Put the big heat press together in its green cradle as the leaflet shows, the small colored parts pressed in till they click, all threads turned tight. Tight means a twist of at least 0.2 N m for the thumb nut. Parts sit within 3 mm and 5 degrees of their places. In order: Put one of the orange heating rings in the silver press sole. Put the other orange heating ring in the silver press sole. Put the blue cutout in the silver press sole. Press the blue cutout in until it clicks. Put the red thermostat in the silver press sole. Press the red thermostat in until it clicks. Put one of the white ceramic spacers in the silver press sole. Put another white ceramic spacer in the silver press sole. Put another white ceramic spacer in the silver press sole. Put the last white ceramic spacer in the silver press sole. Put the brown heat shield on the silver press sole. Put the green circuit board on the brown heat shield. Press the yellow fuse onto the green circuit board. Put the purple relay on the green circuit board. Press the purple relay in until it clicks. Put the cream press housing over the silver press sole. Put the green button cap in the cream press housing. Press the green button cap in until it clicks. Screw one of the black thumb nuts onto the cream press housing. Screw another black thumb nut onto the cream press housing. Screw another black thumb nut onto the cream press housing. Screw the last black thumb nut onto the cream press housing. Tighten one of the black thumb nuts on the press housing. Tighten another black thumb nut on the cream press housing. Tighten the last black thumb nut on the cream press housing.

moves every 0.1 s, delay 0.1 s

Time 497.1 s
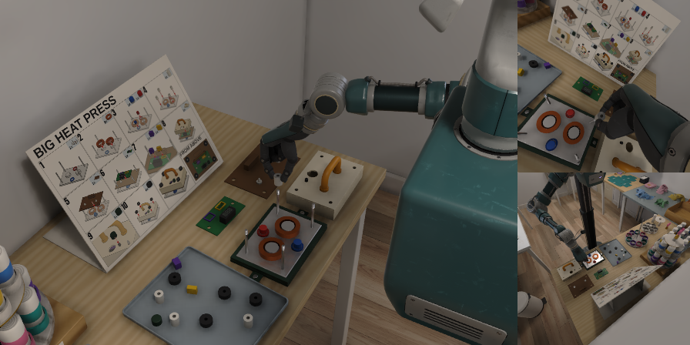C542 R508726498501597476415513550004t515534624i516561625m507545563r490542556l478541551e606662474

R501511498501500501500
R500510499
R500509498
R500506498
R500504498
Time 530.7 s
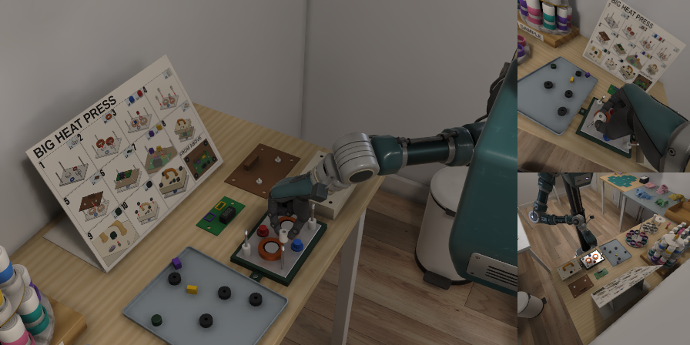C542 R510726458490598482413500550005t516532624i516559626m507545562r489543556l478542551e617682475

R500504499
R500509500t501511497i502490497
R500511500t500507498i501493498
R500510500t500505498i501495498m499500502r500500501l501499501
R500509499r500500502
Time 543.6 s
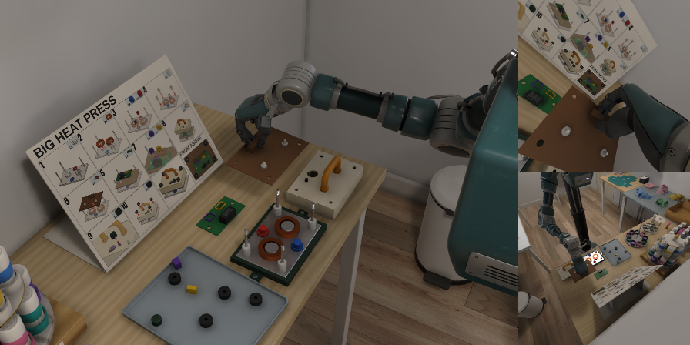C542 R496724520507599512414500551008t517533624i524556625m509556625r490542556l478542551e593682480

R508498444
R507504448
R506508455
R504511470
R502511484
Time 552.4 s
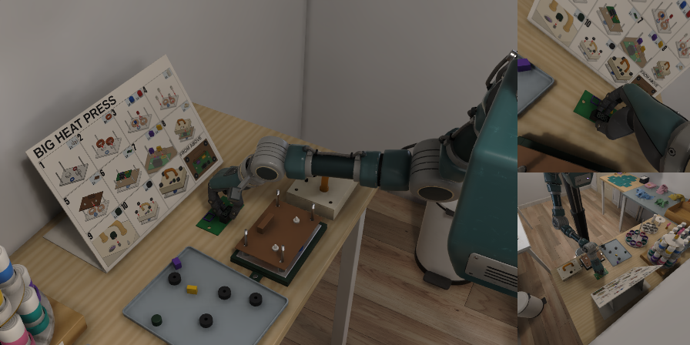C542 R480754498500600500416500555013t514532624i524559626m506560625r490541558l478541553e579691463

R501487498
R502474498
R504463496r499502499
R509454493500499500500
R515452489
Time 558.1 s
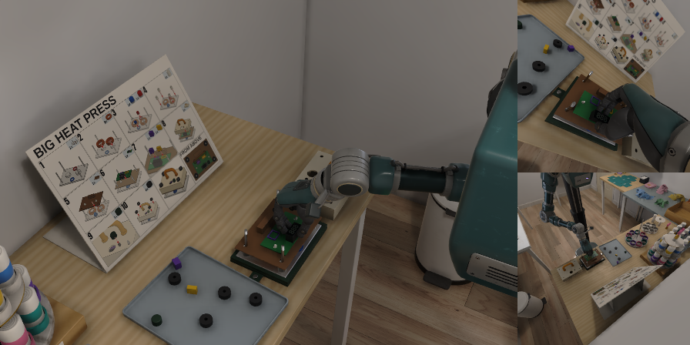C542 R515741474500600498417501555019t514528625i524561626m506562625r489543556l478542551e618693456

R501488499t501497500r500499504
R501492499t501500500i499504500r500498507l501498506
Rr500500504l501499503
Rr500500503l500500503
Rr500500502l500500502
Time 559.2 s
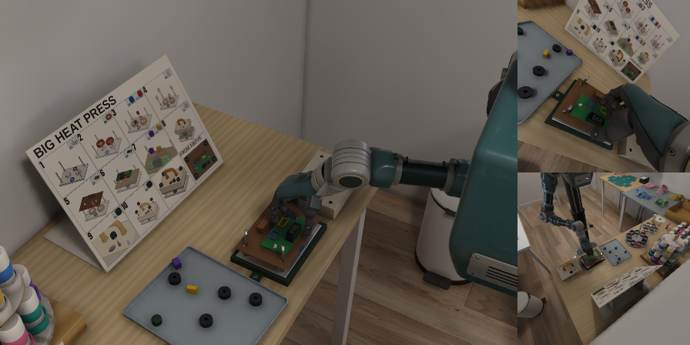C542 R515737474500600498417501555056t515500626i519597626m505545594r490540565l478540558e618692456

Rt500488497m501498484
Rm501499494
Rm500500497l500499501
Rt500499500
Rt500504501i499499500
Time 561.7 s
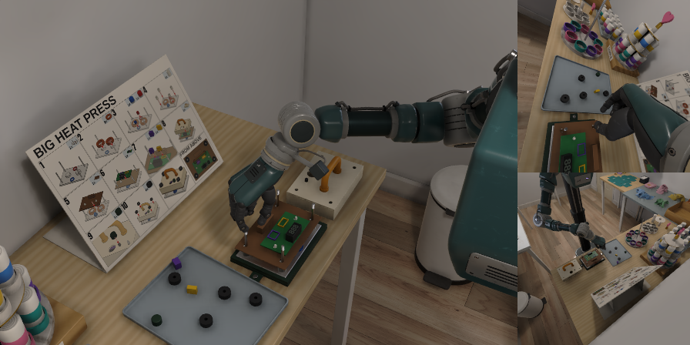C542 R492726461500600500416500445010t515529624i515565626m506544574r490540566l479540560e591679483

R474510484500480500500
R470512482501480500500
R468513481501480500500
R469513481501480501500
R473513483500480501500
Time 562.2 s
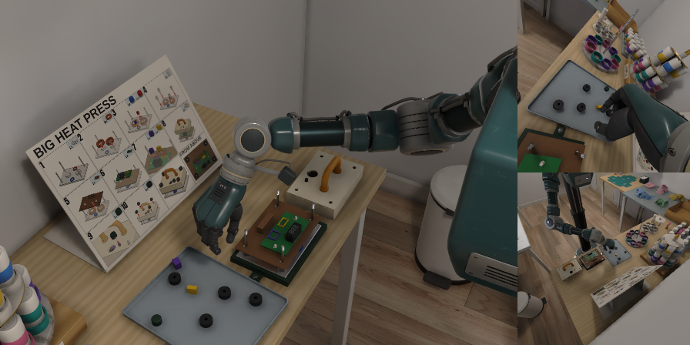C542 R477733452500600500441500419010t515529624i515565626m506543574r490540566l479540560e569679477

R476513485500480500500
R479512487501480500500
R482511489501480500500
R486511491501481501500
R489510493501483501500
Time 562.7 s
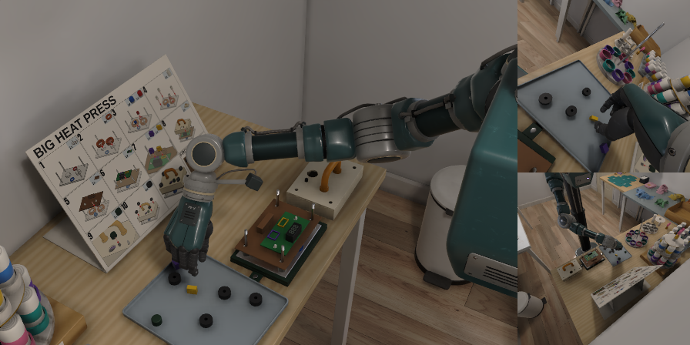C542 R467739446500600500472500404010t515529624i515565626m506543574r490540566l479540560e549674468

R493510495501488500500
R496511496500494500500
R498508498500498500500
hold
hold
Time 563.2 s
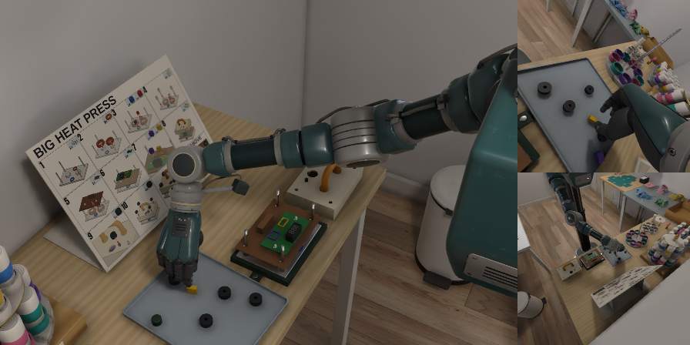C542 R464744445500600500484500401010t515529624i515565626m506543574r490540566l479540560e541671463

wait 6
R501500498
R502500498
hold
R501499499
hold
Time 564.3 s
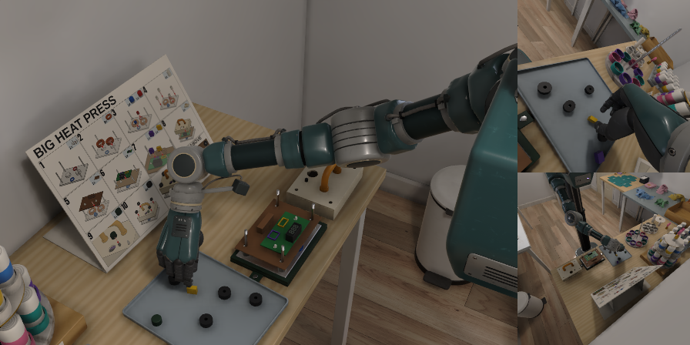C542 R465744445500600500484500401010t515529624i515565626m506543574r490540566l479540560e542672463

hold
R501502498
R501506498
R501513498
R501518499
R501518499
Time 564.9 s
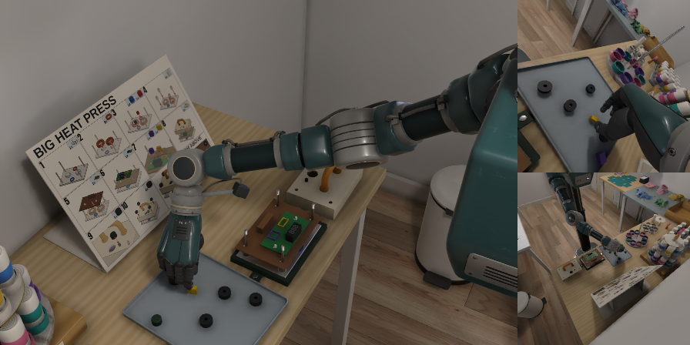C542 R465747445500600500484500401010t515529624i515565626m506543574r490540566l479540560e541672462

R500513498
R501507499
R501502499
hold
hold
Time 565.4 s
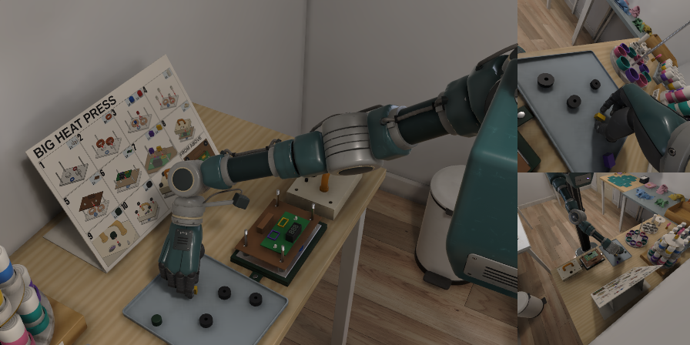C542 R465753445500600500484500401010t515529624i515565626m506543574r490540566l479540560e538671458

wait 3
R501499498t500504500i500495500
Rt500505500i500494500
Ri501493499
Rt500504500i501493499
Rt500504500i501494500
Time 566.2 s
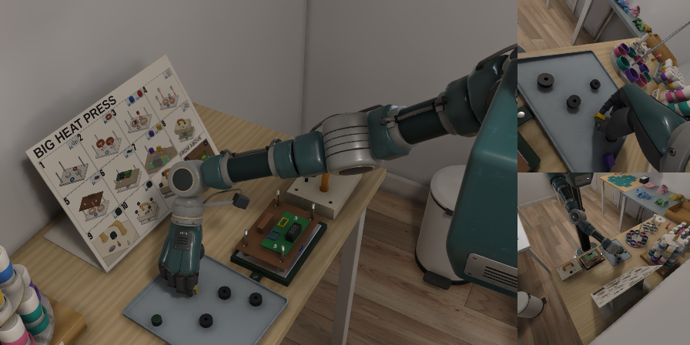C542 R465753445500600500484500401003t515533624i516559626m506543574r490540566l479540560e538671458

hold
Rt500502499i500498499r500500499
Rt501507497i501493496m500500498r500500497l500500498
Rt501512496i502489495m500500497
R500499499500501500500m500500497r500500497l501500497
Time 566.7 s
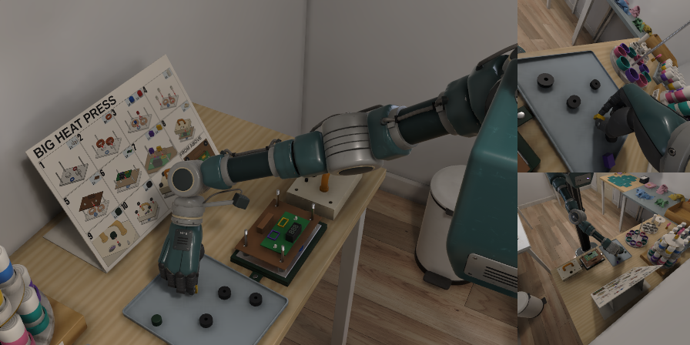C542 R465753445500600500484500401000t515535624i516555625m506544573r490540565l478540559e538671458

R500496498500502500500m500500497r500500497
R501491498500505500500m500500497r500500497l501501498
R502485499500509500500m500500497r500500497l501500498
R503479500500514501500m500500497r500500497l500500498
R504475500500517501500
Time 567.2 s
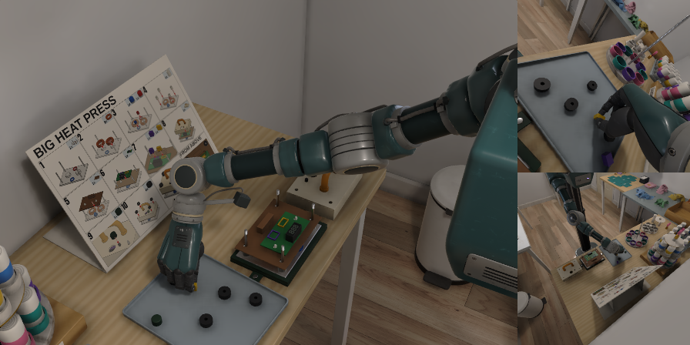C542 R464749445500600500475500403000t515536624i517555625m506544568r490540561l479540555e545675463

R505474501500519500500m500500497r500501497l500500498
R505475502500519500500
R507477503499519500500m500500497r500501498l500501498
R509479504499520500500e526503517
R510481506499520500500
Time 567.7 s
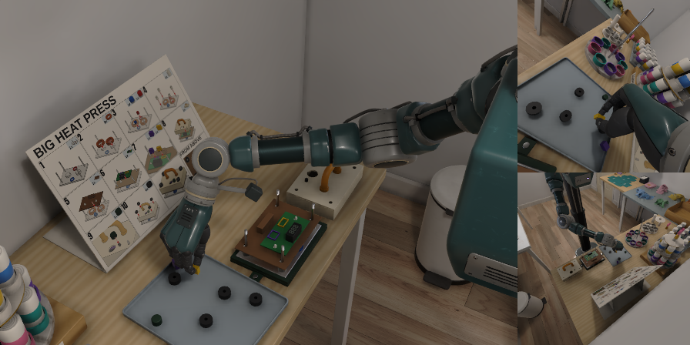C542 R467736447500600500444500417000t515536624i517555625m506544564r490541557l478541552e560678472

R511483507500519500500m500501499r500501499l500501499
R513485507500519500500
R514486509500520500500
R516489511500520500500
R517491512500519500500
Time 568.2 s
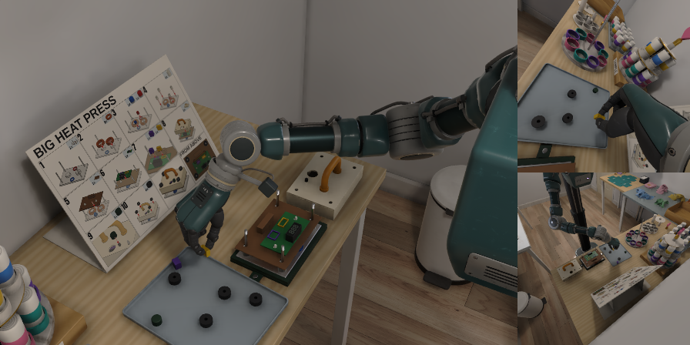C542 R473728451500600500419500441000t515536624i517555625m506545563r490542556l478542551e573680478

R518493513500519500500
R519495513499519500500
R521496515500520500500
R522498516500520500500
R524500517500519500500
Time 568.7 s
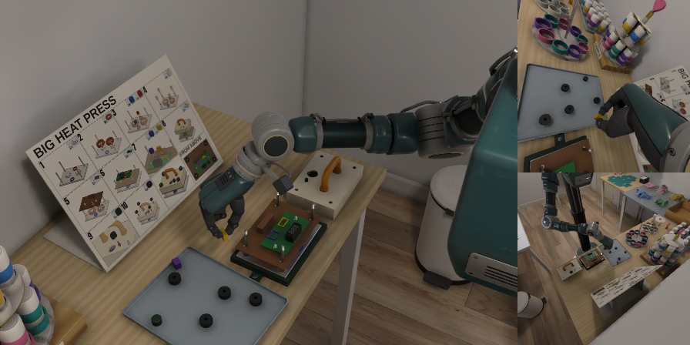C542 R483725459500600500404500472000t515536624i517555625m506545563r490542556l478542551e587682479

R526502519500519500500
R529502522500519500500
R531503523500519500500
R532504524500519500500
R530505522500520500500
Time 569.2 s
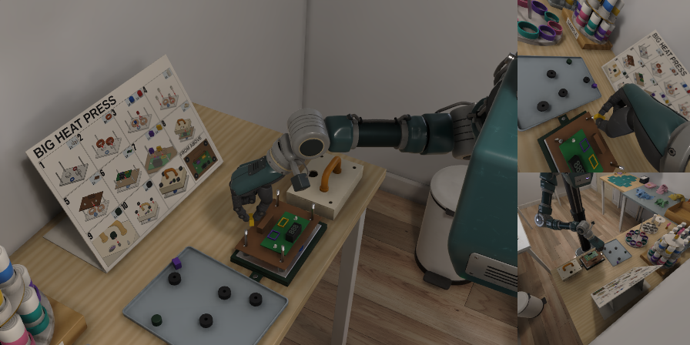C542 R497726470500600500400500505000t515536624i517555625m506545563r490542556l478542551e604682479

R527506520500520500500
R523507517500519500500t502511497r499501500
R519507514500519500500
R514507510501518500500
R510507507501516500500
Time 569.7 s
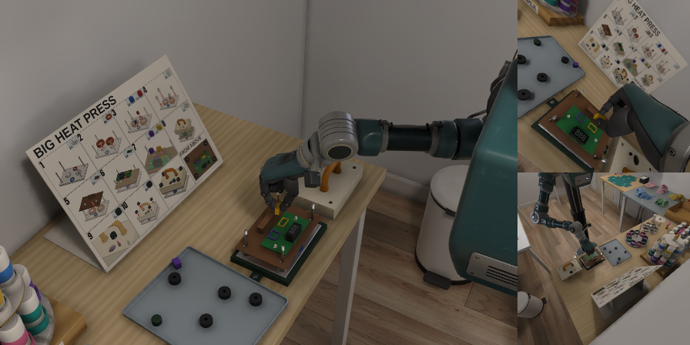C542 R508729480499600499407500536000t516536624i517555625m506545563r490543556l478542551e614683475

R506509504500510500500
R505510502
R503507501500501499500
hold
R500499498501500500500
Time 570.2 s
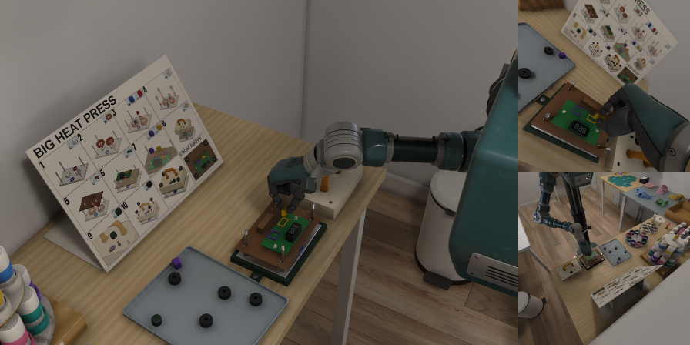C542 R512734483500600500414500550000t516536624i517555625m506545563r489543556l478542551e616686470

hold
hold
hold
hold
R499505499501501500500
R497511499502502500500
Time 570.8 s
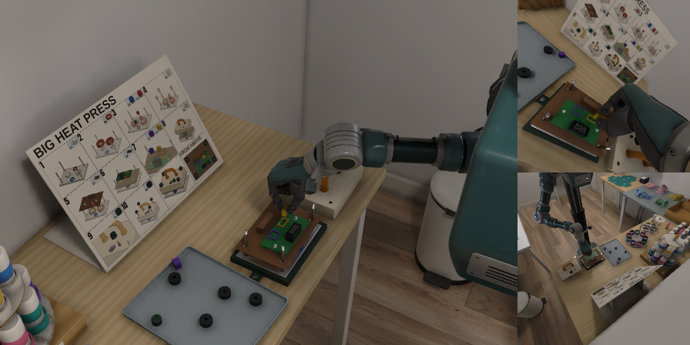C542 R512734482500600500413500550000t516536624i517555625m506545563r489543556l478542551e615686469

R497515498502502500500
R498515498502502500500
R500512498
R500508498
R500503499500500500500
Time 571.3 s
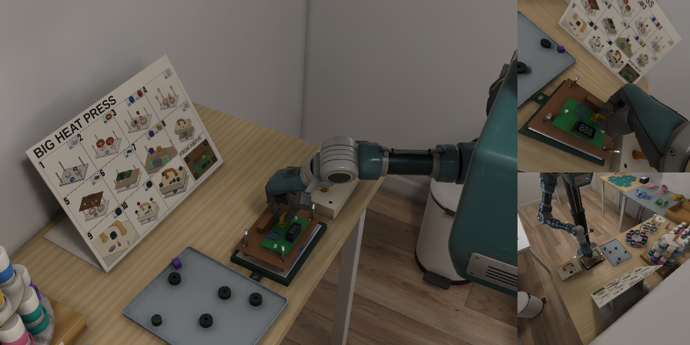C542 R511741482500600503415499553000t516536624i517555625m506545563r489543556l478542551e614689466

hold
hold
R500502499t502514495i502485494
R500505499t504524489i505475487m500500501r500500501l501500501
R501507499t505532484i507468482
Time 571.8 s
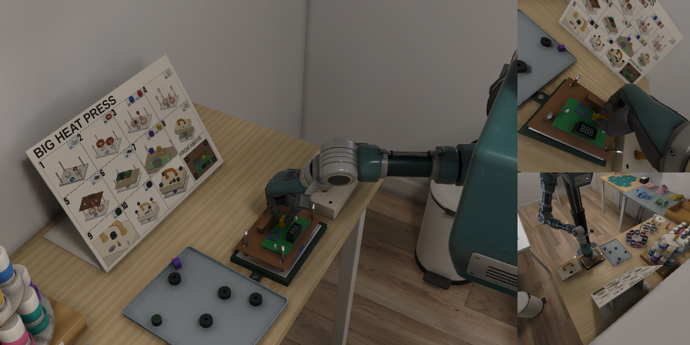C542 R510742482500600503415499553000t516537624i516555625m506545563r489543556l478542551e614689465

R501509498i507468481m500500499r500501500
R501511498i507467481m500500499l500500499
R501512498
R502512499r500500499
Rt504531484
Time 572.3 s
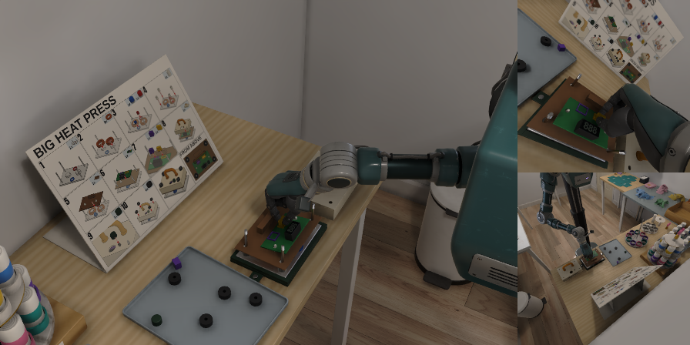C542 R510743482499600503415497553000t516539623i516556625m506545563r490543556l478542551e613689465

hold
hold
R501504499t502516494i503482493
R501498498t501500500i500499500
R501497499t500499500i500500499
Rt500498500i500501499
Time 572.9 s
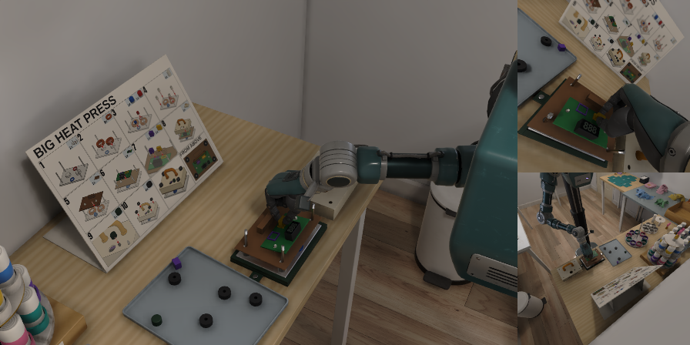C542 R510742482500600503415499553000t515537623i516558626m506545563r490543556l478542551e614689465

Rt500499499i500501499
R501498498t500498500i500502500
R500496498t500498500i499503500
R500492499t500498500
R500486499i500502500m500500502r500499502l500499501
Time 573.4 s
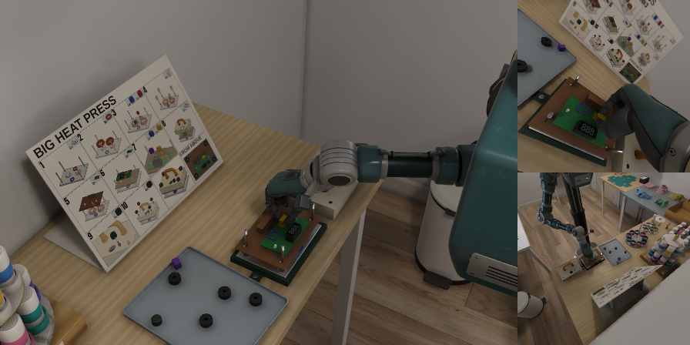C542 R511741482500600503415499553004t515534623i516561625m506545563r490543556l478542551e614689466

R500482499t500498501m500499507r500498506l501498505
R500484499t500498501i500501500m500499505r500499504l501499504
R501489499m500499507r500497504l501498504
R501495498m500500505r500498504l500499504
Rm500500505l500499504
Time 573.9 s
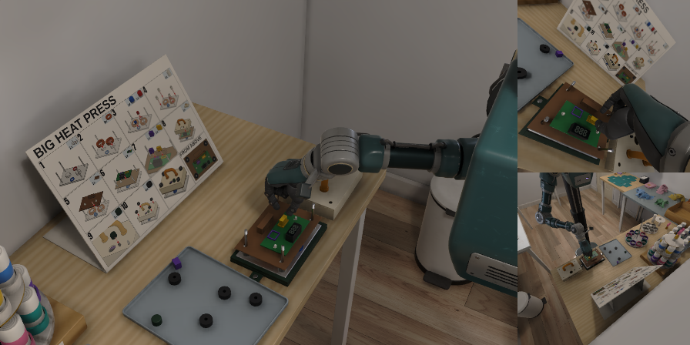C542 R511734482500600503415499553006t515532624i516562625m507543571r490540563l478539557e614688467

hold
Rr500500502
R500499499t500497500i499503500r500501502
R500495499500498500500
R500489499500495500500
R499482498500491500500
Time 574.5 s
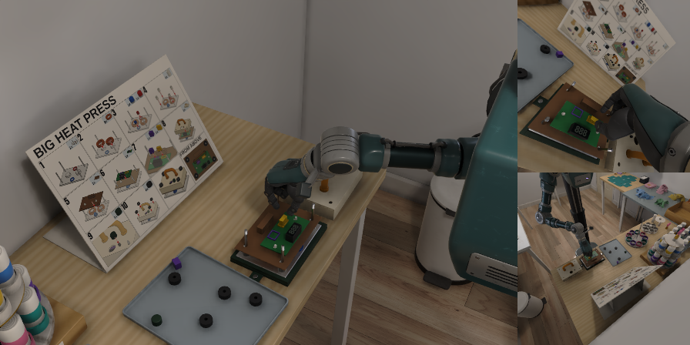C542 R511733482500600503414499551010t515529624i515565625m507544574r490540566l478539559e614687469

R496477497500488500500
R491476495500484499500
R485479493500482499500
R479485492499482500500
R474493490499482500500
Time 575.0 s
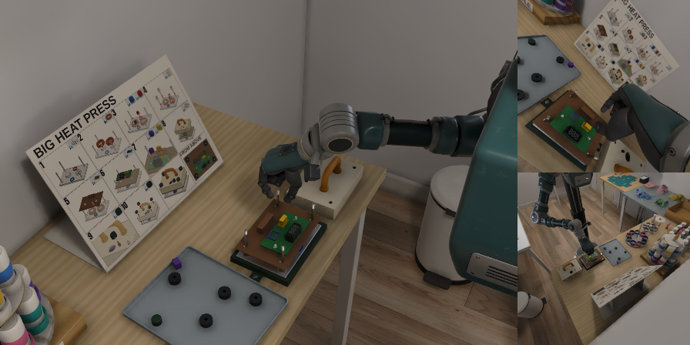C542 R507724481500600503405499531011t515529624i515565625m507544574r490540566l478539559e612682477

R467501487500481500500
R462508485500481500500
R458515484499482500500
R456520483499482500500
R455522483500482500500
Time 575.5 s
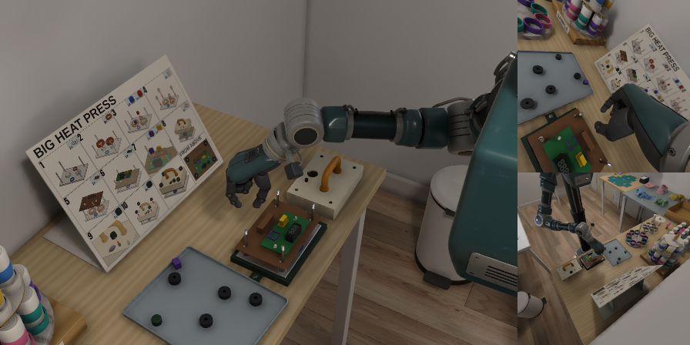C542 R487727474500600501400500496011t515529624i515565625m507544574r490540566l478539559e590681480

R456521483500482500500
R457521484500482501500
R458521484500482501500
R461520485500483501500
R465517487500485500500
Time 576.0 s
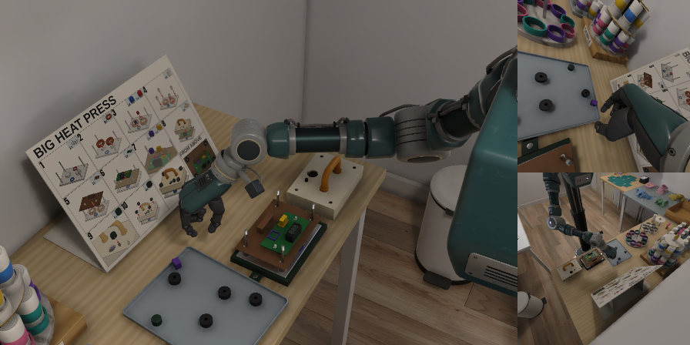C542 R465738466500600500407500464011t515529624i515565625m507544574r490540566l478539559e565680474

R475512491500489500500
R485507494500493500500
R495503497
R499501498501499501500
hold
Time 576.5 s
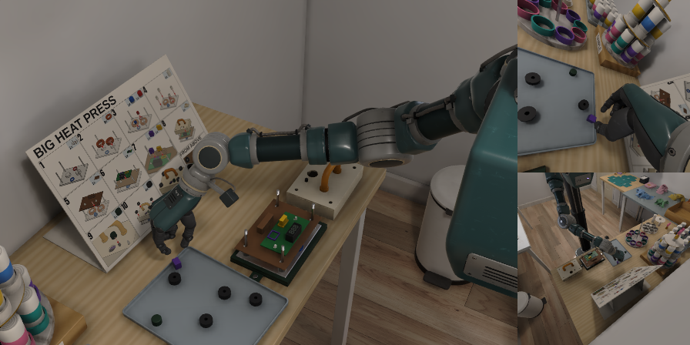C542 R455743463501600499413500451011t515529624i515565625m507544574r490540566l478539559e554677469

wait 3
R501499499
hold
hold
R500503498
R500508498500499500500
R500515497
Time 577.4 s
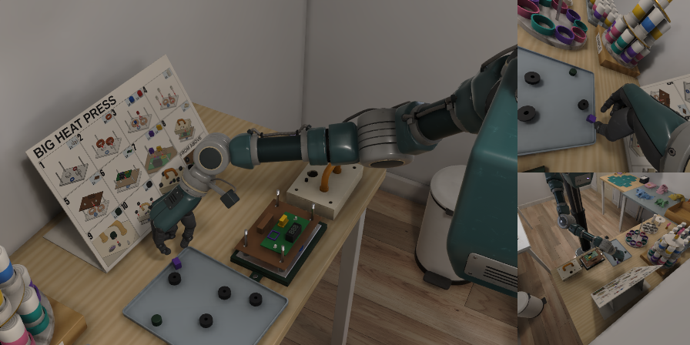C542 R455744463500600500413500451011t515529624i515565625m507544574r490540566l478539559e554677469

R500519497500499500500
R500518498
R500512498
hold
R501501498
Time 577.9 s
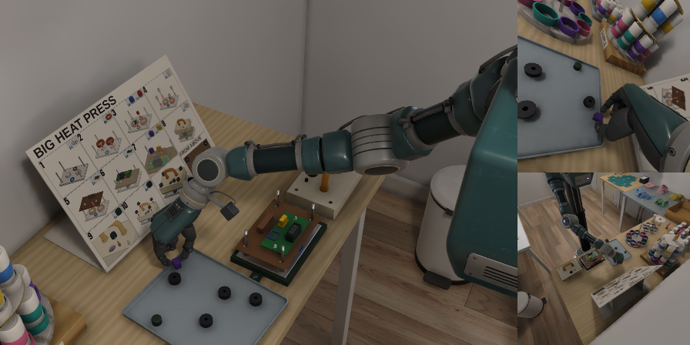C542 R455752462500600500414500450011t515529624i515565625m507544574r490540566l478539559e551678465

hold
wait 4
R501499499t500504500i500496500
hold
Rt500504500i500496500
Rt500503500i500496500
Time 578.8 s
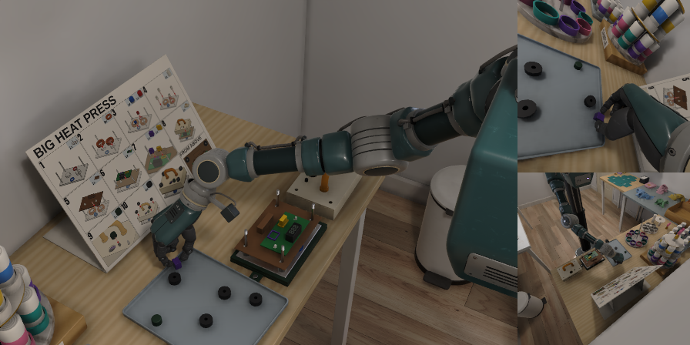C542 R455752462500600500414500450006t515532624i515562625m507544574r490540566l478539559e551678465

R500499499t500503500i500496500
Rt500503500i501495500
Rt500503499i500497499r500500499
Rt501508497i501492497m500500497r500500497l501501498
Rt501512496i502489496
